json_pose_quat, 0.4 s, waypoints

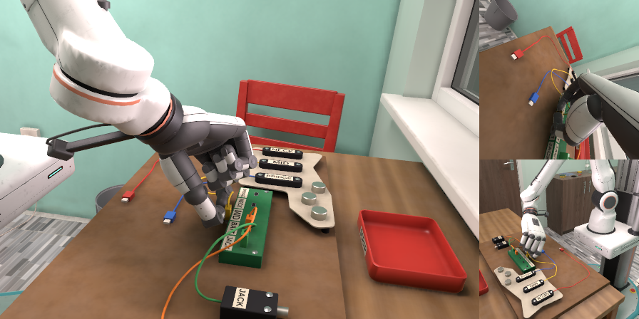R 541 -7 794, 47 3 -88, 5 100 6, 0, tips 24 50 155, 26 79 157, 9 63 90, -15 61 80, -31 59 73. Base. Camera 621 -515 1106, -12 91 -40, 99 15 6
{"arm": {"position": [0.541, -0.007, 0.794], "rotation": [0.242, 0.030, 0.970, 0.024], "gripper": 0.000, "thumb": [0.024, 0.050, 0.155], "index": [0.026, 0.079, 0.157], "middle": [0.009, 0.063, 0.090], "ring": [-0.015, 0.061, 0.080], "little": [-0.031, 0.059, 0.073]}, "base": [0.000, 0.000, 0.000]}

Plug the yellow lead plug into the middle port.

{"arm": {"position": [0.542, -0.007, 0.793], "rotation": [0.239, 0.030, 0.970, 0.023], "thumb": [0.025, 0.056, 0.153], "index": [0.027, 0.073, 0.154], "middle": [0.009, 0.063, 0.091], "little": [-0.030, 0.059, 0.073]}}
